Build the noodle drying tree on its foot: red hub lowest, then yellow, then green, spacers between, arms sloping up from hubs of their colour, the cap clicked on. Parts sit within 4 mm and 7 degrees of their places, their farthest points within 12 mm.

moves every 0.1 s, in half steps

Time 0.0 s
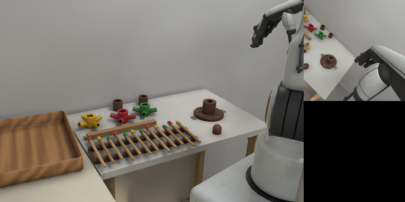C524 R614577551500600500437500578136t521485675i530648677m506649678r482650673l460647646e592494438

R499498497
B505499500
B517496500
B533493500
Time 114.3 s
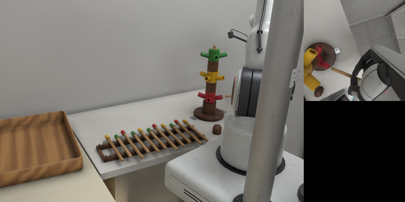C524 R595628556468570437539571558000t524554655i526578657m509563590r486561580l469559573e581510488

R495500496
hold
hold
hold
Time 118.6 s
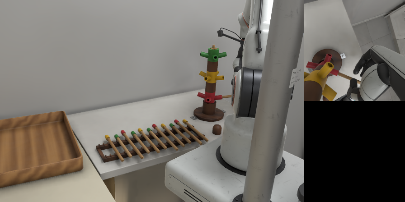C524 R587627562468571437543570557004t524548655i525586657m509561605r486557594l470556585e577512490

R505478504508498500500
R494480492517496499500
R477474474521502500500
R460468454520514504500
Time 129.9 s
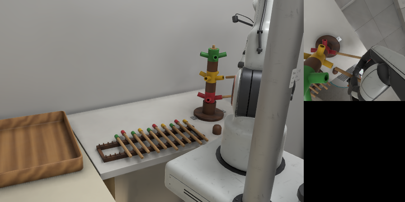C524 R587606548446554435548583528000t524554654i526578656m509564589r486561580l469559573e580507484

hold
hold
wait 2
R497498497
hold
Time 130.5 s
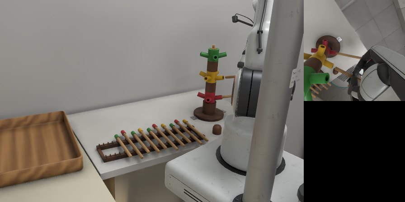C524 R587606548446554435548583528000t524554654i526578656m509564589r486561580l469559573e580507484

hold
R499498496
hold
R499498497
R498500499
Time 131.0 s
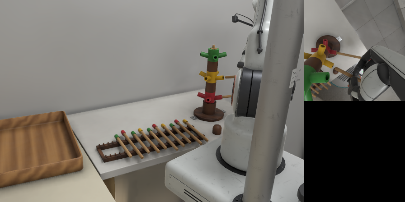C524 R587606548446554435548583528000t524554654i526578656m509564589r486561580l469559573e580507484

R496502501
R495502503502502501500
R495500503
R494500500
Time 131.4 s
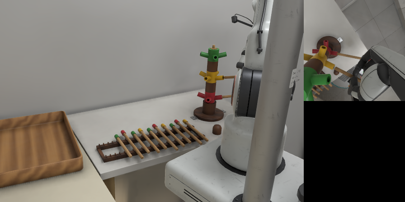C524 R586607549445554436548583528000t524554654i526578656m509564589r486561580l469559573e580507484

R493500502
R493500502
R492500504
R493500502
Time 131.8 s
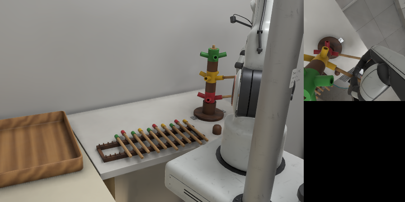C524 R585607550445554436548583528000t524554654i526578656m509564589r486561580l469559573e579508485

hold
hold
R490500505
R482504511501498498500
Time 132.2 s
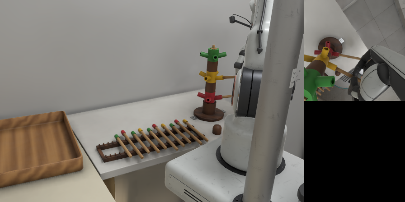C524 R584607550445554436548583528000t524554654i526578656m509564589r486561580l469559573e579508486

R477504512499498497500
R477504512
R477504512
R480504511501500498500
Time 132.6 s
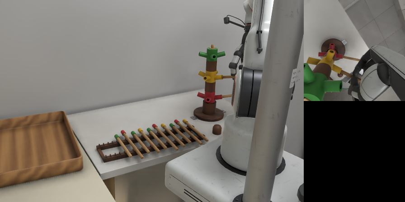C524 R580609553446554435549582528000t524554654i526578657m509564589r486561580l469559573e578510488

R486502506
R493500502500500500500
hold
R494500498
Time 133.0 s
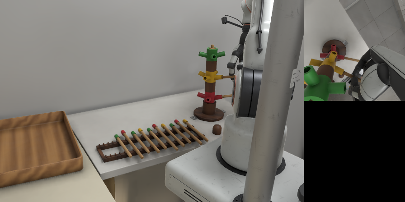C524 R579609554447555435550582528000t523554654i526578657m509564589r486561580l469559573e577510489

Rt502507497i501494498
Rt501502499i500498499
Rt500499500i500501500
Rt500498500
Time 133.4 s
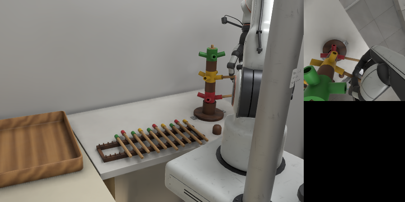C524 R579609554447555435550582528000t523553654i526579657m509564589r486561580l469559573e577510488

Rt500498500i500502500
Rt500497500i499503500
Rt500495500i499506500m500499502r500499502l500499502
Rt501497500m500499508r500500505l501498505
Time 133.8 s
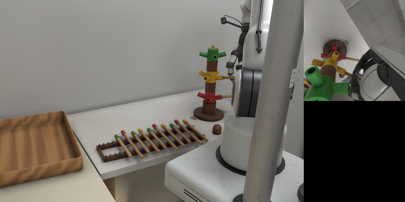C524 R578609554447554435550582528002t523550654i525583657m509564590r486561580l469559573e577510489

Rm500497511r500498505l500498504
Rm500498510r500496506l501498507
Rm500498505r500497506l501499506
Rt501500500m500500503r500498505l501499506
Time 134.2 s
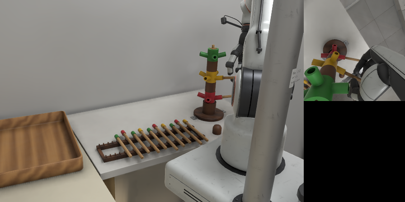C524 R578609554447554435550582528003t523548654i525586657m509560601r486557588l469556581e577510489

Rm500501503l500500503
Rr500500503l500500502
R503496499m499501502l501500501
R510488507m499501502r500501502
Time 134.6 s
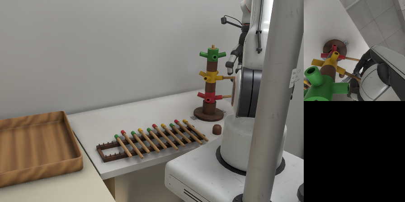C524 R578609554447554435550582528004t524548654i525586657m509561604r486557592l469556584e577510489

R519480514
R521480515502498501500r500500501
R515480511505496497500
R501480503514490496500
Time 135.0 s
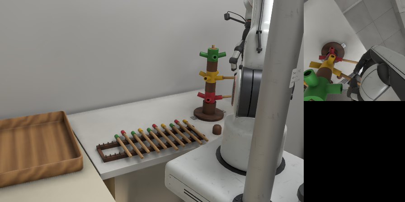C524 R583605558448556435550581530004t524548654i525586657m509562605r486557593l470556585e578511490

R487476494523486494500
R469468478526490491500
R453458462526498489500
R435458440521512492500
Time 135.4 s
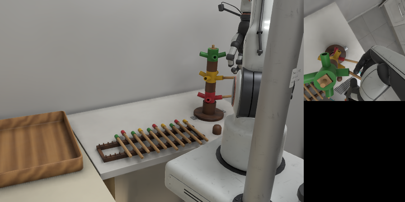C524 R577599554456569443551572547004t524548654i525586657m509562605r486557594l470556585e572499475

R422470421512524495500
R411490408504528499500
R407508407499522504500
R413522415496504507500
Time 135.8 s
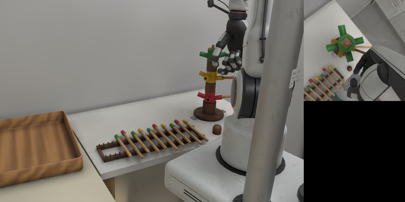C524 R558597537447573456560568541004t524548654i525586657m509562605r486557594l470556585e565489452

R417528424497484510500
R426530442501464511500
R434528457505452512500i501499499
R439526467507444513500
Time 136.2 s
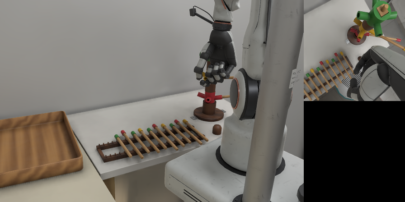C524 R542604523454570445544571554004t524548654i525586657m509562605r486557594l470556585e562487445

R440526469509440513500
R442526472510438514500i499500500
R444526472510438514500
R441526473510438516500
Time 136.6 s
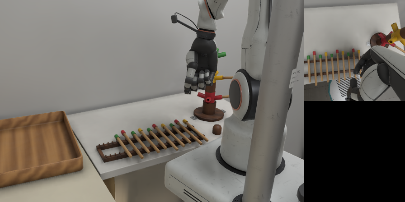C524 R530609516477571434508569572004t524548654i525586656m508562605r486557594l470556585e560488446

R441526473510438516500
R441526475510440516500
R441526475511440518500
R439528473511440518500
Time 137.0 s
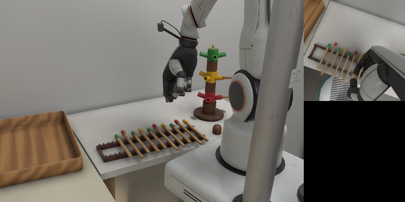C524 R518616510501575434467563571004t524548654i525586656m509562605r486557594l470556585e557488449

R438528470511440518500i500499500
R437526472509440519500i501499500
R435528472509440519500
R434530469510440522500
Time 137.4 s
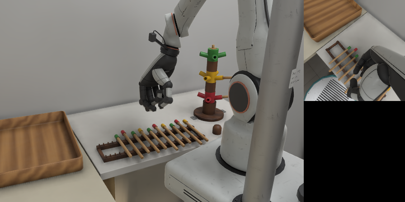C524 R505622504520581444431552550004t524548654i526586657m508562605r486557594l470556585e552490453

R436530470510442522500
R436528470510442522500i499500500
R434530469510440522500
R439532468511440520500
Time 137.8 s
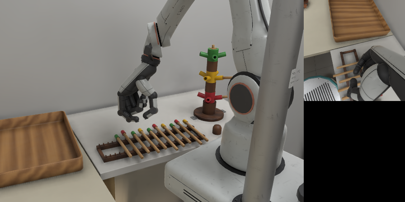C524 R491629498530588463409538517004t524548654i525586657m508562605r486557594l470556585e545492457

R440532469511440520500
R448530473509444519500
R458528479509446518500
R473524485509456511500
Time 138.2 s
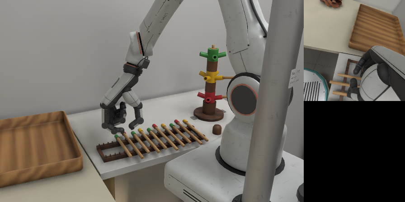C524 R480636493531594483406527478004t524548654i525586657m508562605r486557594l470556585e537495460

R485522489506464506500
R493528496503478503500
R498532499501488503500
R500530500
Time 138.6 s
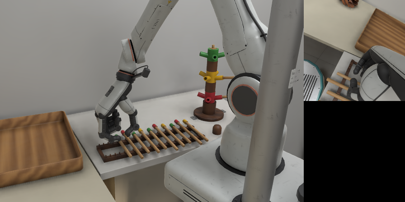C524 R478642492531595493412526461004t524548654i525586657m508562605r486557594l470556585e532498463

R501524498
R503514499
hold
hold
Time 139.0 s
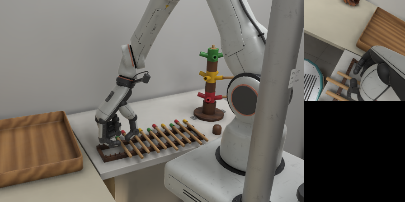C524 R477646492531595493412526461004t524548654i525586657m508562605r486557594l470556585e531500465

hold
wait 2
R504498501
hold
Ri501500500
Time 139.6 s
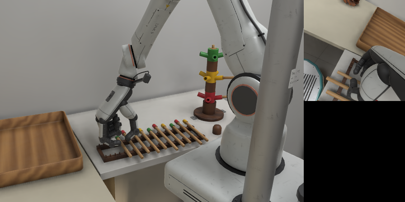C524 R478646492531595493411526461004t524548654i525586657m508562605r486557594l470556585e531500465

hold
hold
R502512501502500501500
R504526501i499500500
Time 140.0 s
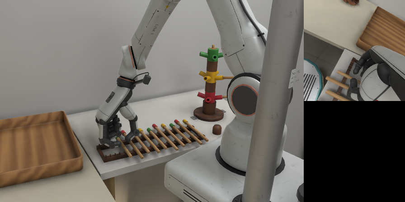C524 R478648492531595493411526462004t524548654i526586657m508562605r486557594l470556585e531500465

R504530499
R504522501501498503500
R502510501
hold
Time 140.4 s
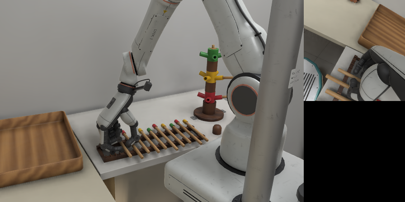C524 R478652493530595494412525461004t524548654i526586657m508562605r486557594l470556585e529502468

hold
Rt500502500i500497500
Rt500504500i500495500
Rt500504500i500495500
Rt500504501i500495500
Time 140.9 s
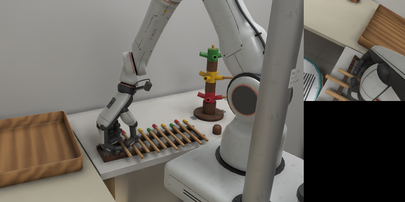C524 R478652493530595494412525461000t524552654i526582657m509562605r486557594l470556585e529502467

Ri501494500
Rt500503500
R503500499t500498499i501494499
Rt500503498i500497498m500500499r500500499l500500499
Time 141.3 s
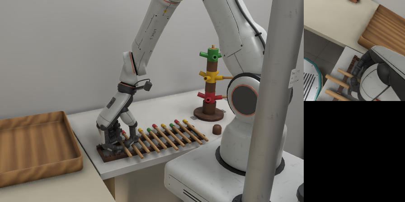C524 R478652493530595494412525461000t524552655i526577658m509562605r486557594l470556585e529502467

Ri500497497m500500497r500501497l500500497
Rt500506498i500497498m500500496r500500496l500500496
Rt501506498m500500496r500501496
Ri501496498m500500496r500501496l501501497
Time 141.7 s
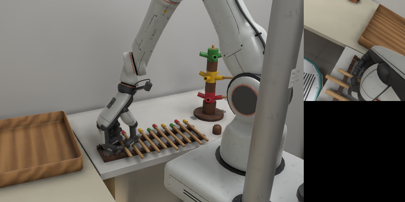C524 R478652493530595494412525461000t524553655i526578657m509562601r486557589l470556581e529502467

R500496500t501506498i501495498m500500496l501501497
R500482500t501507497i501495497m500500496r499501497l501501497
R502468501500502500500i501494497m500500496r499501497l500501497
R504466501497508501500
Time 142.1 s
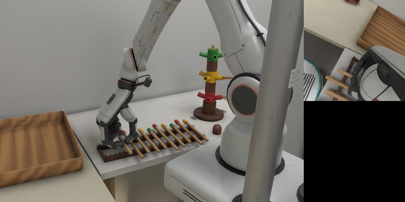C524 R478648493530595494411525462000t524553655i526578657m509562596r486558585l470558577e530500466

R508470502496516501500t501508496i501493496m500501496r500501497l500501497
R515472507492530500500
R524468512490540499500t502510495i502491495m500501497r500501497l500501498
R535466517487548496500m500501497r500501497l500501498
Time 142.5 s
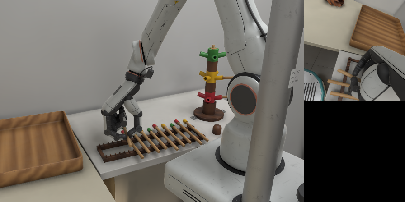C524 R481641494526594480404523484000t524554655i526578657m509563592r486559582l469559574e536497463

R542462521485554493500
R548464521483556493500r500502498
R552466522484554491500
R554466523484554491500
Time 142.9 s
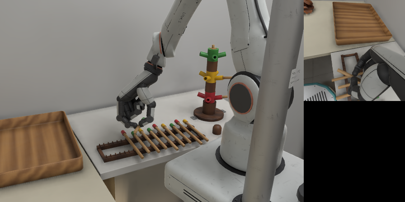C524 R491633498518589459407529521000t525554655i527578657m509564590r486561580l469559573e545493461

R556466523484554491500
R556466523482554490500
R556466523482554490500
R556468522480552492500
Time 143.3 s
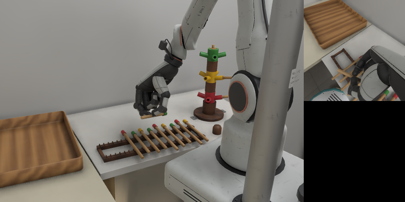C524 R502625502501582443424538553000t525554655i527578657m509564590r486561580l469559573e553491456

R558468522480552492500
R556466523480552492500
R556466523477552493500
R556468522476552495500
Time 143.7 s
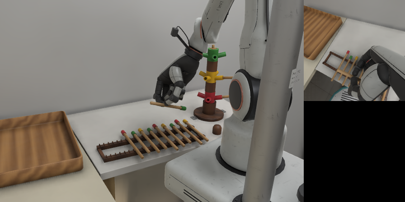C524 R514618507478572434452551571000t525554655i527578657m509564590r486561580l469559573e559489451

R554468521476550495500
R554466521475550494500
R554466523474550496500
R552468520474550496500
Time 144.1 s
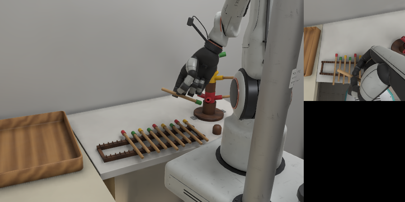C524 R524610512452560436483566574000t525554655i527578657m509564590r486561580l469559573e563488448

R552468520473548498500
R552468520473548500500
R552468522471550499500
R550466522470550501500
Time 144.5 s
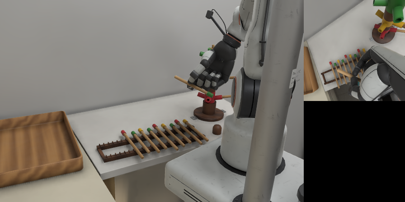C524 R534602517429547448509580560000t525554655i527578657m509564590r486561580l469559573e565487445

R550466520470546503500
R550466522469548505500
R548468521469546505500
R548468521469546507500
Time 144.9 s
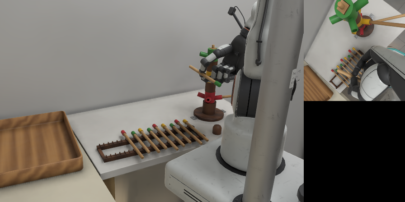C524 R544594523411534469524591533000t525554655i527578657m509564590r486561580l469559573e567487445

R548468521469546507500
R546468521468546509500
R543468522467544511500
R540474521467542511500
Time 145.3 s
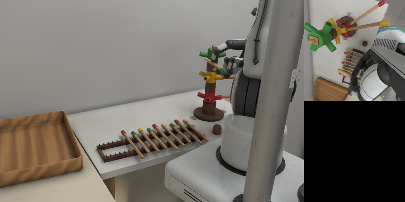C524 R554587529403523496523597502000t525554655i527578657m509564590r486561580l469559573e570488445

R532478518469540511500
R522484515474534511500
R517490514476528509500
R508496515483518507500
